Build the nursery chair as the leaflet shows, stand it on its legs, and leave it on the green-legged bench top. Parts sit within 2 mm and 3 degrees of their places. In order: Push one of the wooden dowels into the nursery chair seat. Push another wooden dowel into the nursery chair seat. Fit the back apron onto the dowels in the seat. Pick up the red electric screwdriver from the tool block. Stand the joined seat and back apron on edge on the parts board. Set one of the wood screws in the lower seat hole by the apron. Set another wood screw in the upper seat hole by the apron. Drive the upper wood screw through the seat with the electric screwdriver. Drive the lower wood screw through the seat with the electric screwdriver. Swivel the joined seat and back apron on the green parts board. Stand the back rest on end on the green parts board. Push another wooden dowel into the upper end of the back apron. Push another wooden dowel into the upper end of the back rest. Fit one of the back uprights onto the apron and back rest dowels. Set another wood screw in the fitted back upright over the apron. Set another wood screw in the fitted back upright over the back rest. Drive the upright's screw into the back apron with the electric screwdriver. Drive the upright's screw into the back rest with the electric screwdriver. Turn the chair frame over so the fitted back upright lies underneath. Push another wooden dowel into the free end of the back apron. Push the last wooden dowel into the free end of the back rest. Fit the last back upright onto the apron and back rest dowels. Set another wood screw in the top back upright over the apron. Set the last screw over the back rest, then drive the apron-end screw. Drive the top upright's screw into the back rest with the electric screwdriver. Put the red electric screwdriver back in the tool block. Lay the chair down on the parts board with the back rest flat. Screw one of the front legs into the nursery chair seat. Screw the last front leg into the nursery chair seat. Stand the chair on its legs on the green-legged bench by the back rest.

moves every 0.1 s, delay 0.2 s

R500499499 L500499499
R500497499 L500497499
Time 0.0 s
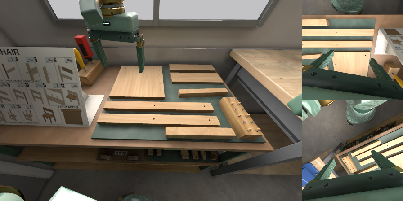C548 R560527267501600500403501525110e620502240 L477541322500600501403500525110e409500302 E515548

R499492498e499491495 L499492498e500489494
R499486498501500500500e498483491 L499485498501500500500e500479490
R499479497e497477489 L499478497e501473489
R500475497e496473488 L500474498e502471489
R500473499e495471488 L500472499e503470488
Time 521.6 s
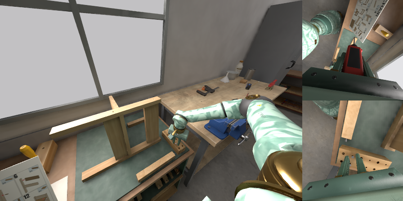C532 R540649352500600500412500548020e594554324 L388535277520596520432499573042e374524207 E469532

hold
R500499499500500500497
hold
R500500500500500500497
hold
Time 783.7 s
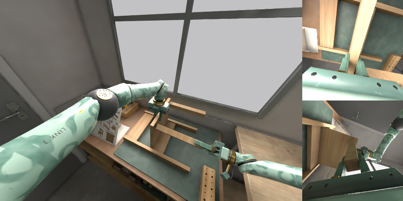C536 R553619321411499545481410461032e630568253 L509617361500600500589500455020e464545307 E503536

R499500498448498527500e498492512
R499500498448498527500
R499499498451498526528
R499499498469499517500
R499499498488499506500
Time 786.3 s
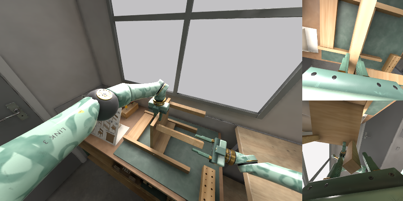C536 R552619321411501545461547421060e630573248 L509617362500600500589500455020e464545307 E503536

R500500499552500473500
R500500500552500473500e498507494
R500499500553500473500
R500499499553500473500
R500500499549500475460
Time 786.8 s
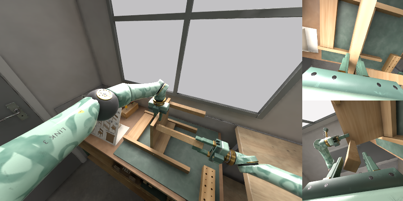C536 R552619321410501544500600499060e629577244 L509617362500600500589500455020e464545307 E503536

R500500499531500485460
R500500499512500494460
R500499500502500499468
R500499500497500502500
R500499500479500511500
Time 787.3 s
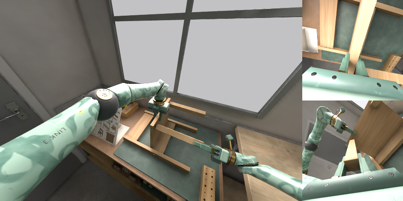C536 R552619321410500545530574560032e627581240 L509617362500600500589500455020e464545307 E503536

R500499500459500521500e504490508
R500499500449500526500
R500500500447500527500
R500500500447500527500
R501500500447500526500
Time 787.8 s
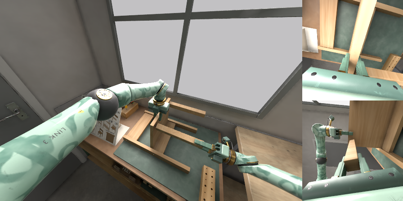C536 R552619321410500544508598517032e628578243 L509617362500600500589500455020e464545307 E503536

R501501500447500526500
R500501500447500526500e502489509
R500501500447500525500
R500501500447499525500
R500502499447499526500
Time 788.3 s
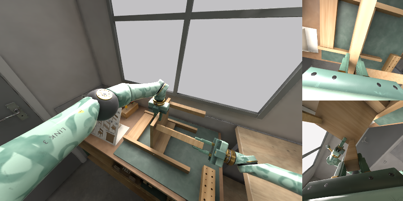C536 R552619321410499544465564431032e629574247 L509617362500600500589500455020e464545307 E503536

R500502499446499526500
R500502499446499526500
R500502499447499526500
R499501498447499526500e501490509
R499501498447498526500
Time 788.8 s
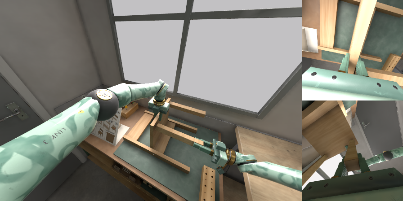C536 R553619321411499545459463417032e630570251 L509617362500600500589500455020e464545307 E503536

R499501498447498526500
R499501498447498527500
R499501497448498527500
R499500498448498527500
R499500497448498527500e498490511
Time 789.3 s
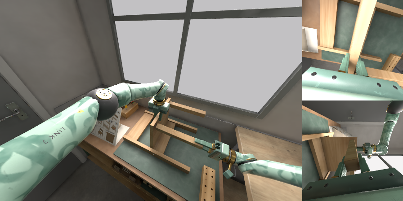C536 R553619321411500545495401489032e630566255 L509617361500600500589500455020e464545307 E503536

R499499498451499526528
R499499498468499517500
hold
hold
hold
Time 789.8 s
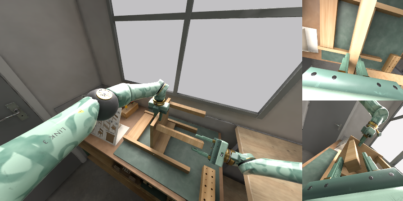C536 R553619321411500545533432565060e629562259 L509617362500600500589500455020e464545307 E503536

hold
R500500499521500489500
R500500499542500478500
R501500499552500473500
R500499499552500473500
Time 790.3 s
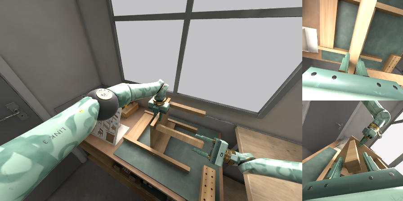C536 R552619321410500544525418552060e629563259 L509617361500600500589500455020e464545307 E503536

R500499499553500473500
R500500499553500473500
R501500499553500473500e501505493
R501500499552501472500
R500500500552501473500
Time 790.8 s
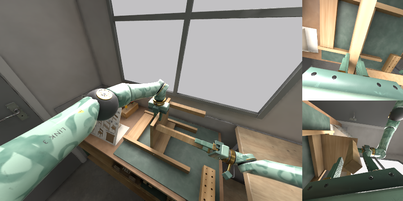C536 R552619321410500544481410461060e630567254 L509617362500600500589500455020e464545307 E503536

R500500499552500473500
R500500499553500473500
R500499499553500473500
R500499500552500473500
R500500500552501473500e500505494
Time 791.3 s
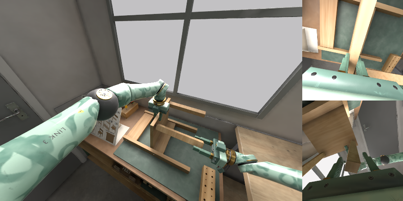C536 R552619321410500544456496410060e630570250 L509617361500600500589500455020e464545307 E503536

R500500499553501473500
R500500499553500473500
R500499499553500473500
R500499499552500473500
R500500499552500473500
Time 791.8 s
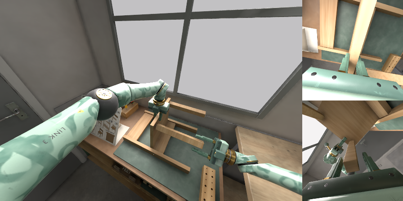C536 R552619321410500544477586454060e629574246 L509617361500600500589500455020e464545307 E503536

R500500499552500473500
R500500499553500473500e497508493
R500499499549500475460
R500499500531500485460
R500500499512500494460
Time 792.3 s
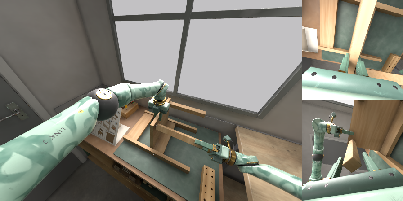C536 R552619321410501544523587545060e628579242 L509617362500600500589500455020e464545307 E503536

R500500500502500499468
R500499500497500502500
R500499500479500511500
R500499500459500521500
R500499500449500526500
